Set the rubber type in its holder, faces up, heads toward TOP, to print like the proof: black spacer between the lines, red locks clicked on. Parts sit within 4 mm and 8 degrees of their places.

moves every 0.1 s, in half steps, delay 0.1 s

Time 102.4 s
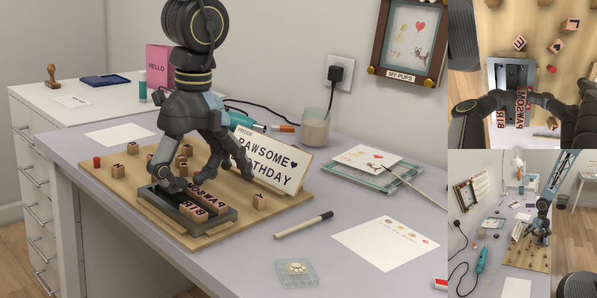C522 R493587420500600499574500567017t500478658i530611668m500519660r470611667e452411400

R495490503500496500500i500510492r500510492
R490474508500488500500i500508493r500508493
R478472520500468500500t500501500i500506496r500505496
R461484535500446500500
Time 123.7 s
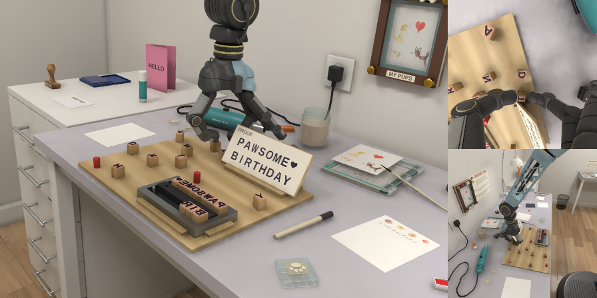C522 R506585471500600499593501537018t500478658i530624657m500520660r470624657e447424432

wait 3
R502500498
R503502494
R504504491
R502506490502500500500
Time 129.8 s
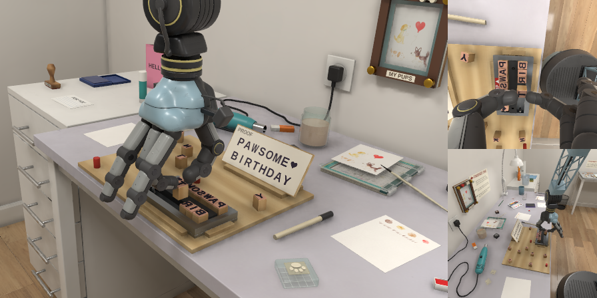C522 R489579407501600499426500433012t500480658i530611668m500516661r470611668e433411429

hold
R500502500
R500506500
R498510500
R498510500
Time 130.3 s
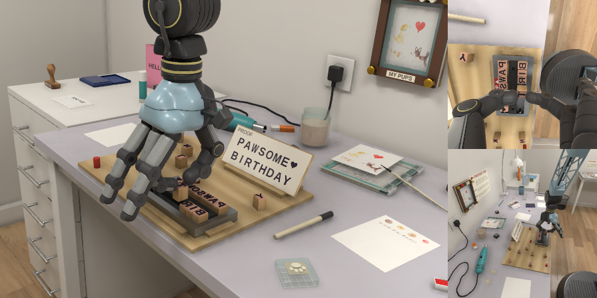C522 R489581407501600499426500433012t500480658i530611668m500516661r470611668e434412429

R500510500
R500510500
R500510500
R502508500
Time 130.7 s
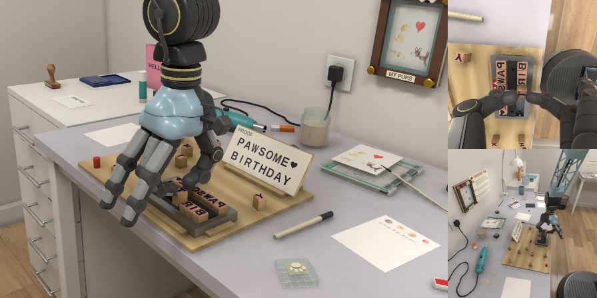C522 R489583407501600499426500433012t500480658i530611668m500516661r470611668e436413429

hold
R502504502
R502506500
R502510498
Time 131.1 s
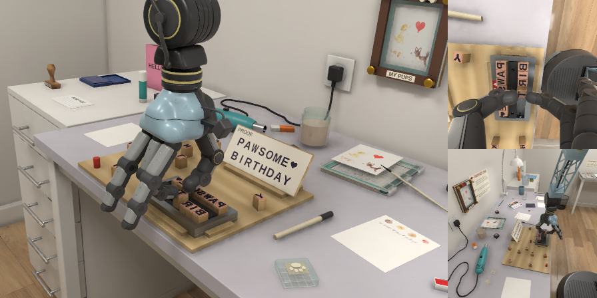C522 R490584407501600499426500433012t500480658i530611668m500516661r470611668e437414429

R502510498
R500510498
R500508498
R500506498
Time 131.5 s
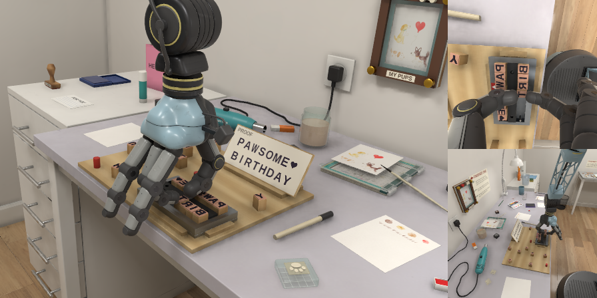C522 R490587407501600499426500433012t500480658i530611668m500516661r470611668e439415429

R500504500
hold
R500500500
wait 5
Rt500502499i500500499
Rt500501500i500500499m500498499
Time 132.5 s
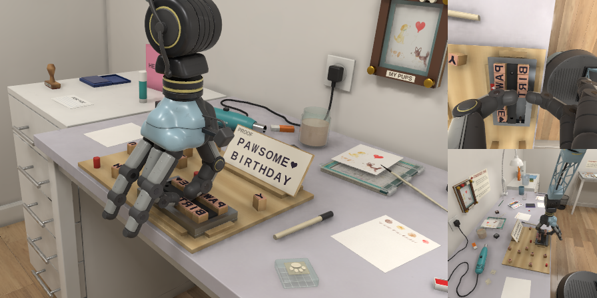C522 R490587407501600499426500433012t500480658i530610668m500516660r470611668e439415429

Rt500499500i500501500m500501500
Ri500501500
hold
Rt500497500i500504497m500504500r500506496
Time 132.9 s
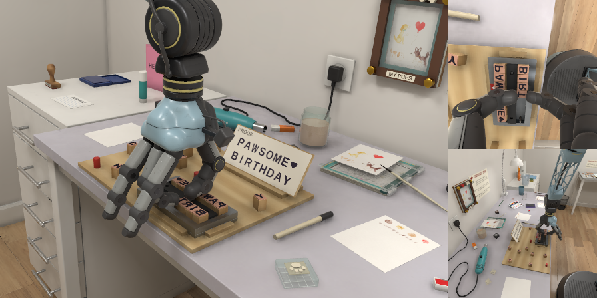C522 R490587407501600499426500433014t500480658i530611668m500517661r470611668e439415429

Rt500499500i500509493m500503500r500509493
Rt500499500i500509493r500509493
Ri500506495
R498488502500496500500i500504496r500504497
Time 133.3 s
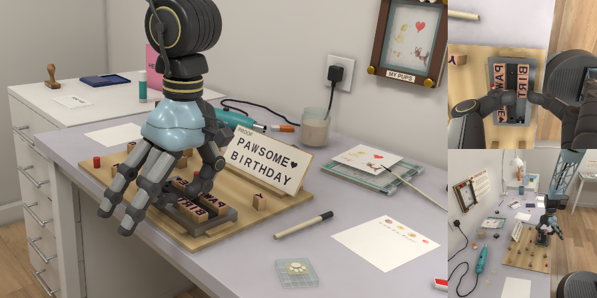C522 R490587407501600499426500433018t500478658i530620661m500519661r470621660e439415429

R495472503500490500500i500504497r500503497
R490470510500470500500r500503498
R482482519500446500500i500502498
R475492526500426502500r500501499
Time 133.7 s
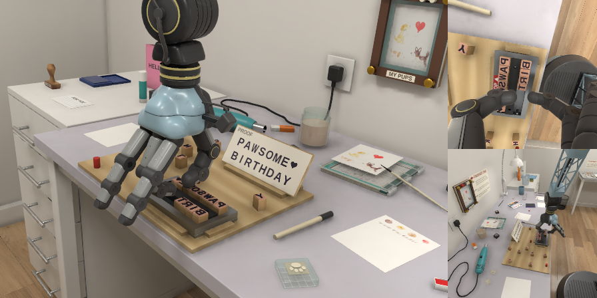C522 R488582409501600500443500418018t500478658i530624658m500519661r470624657e435410426

R468496528500412502500i500501499
R467500532500406500500
R467500532500406500500r500501499
R467500534500406500500
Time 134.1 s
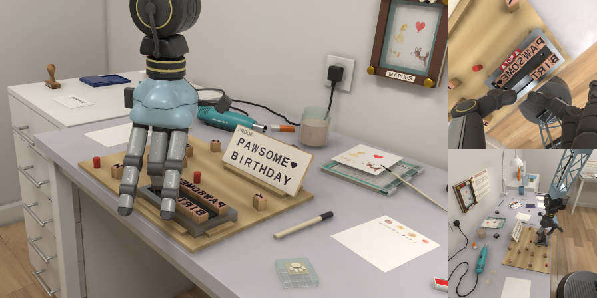C522 R480581417500600499518499402018t500478658i530625657m500519661r470624657e433406421

R467500532500406500500
R467500532502406502500
R467498532502406502500
R467498532500406500500
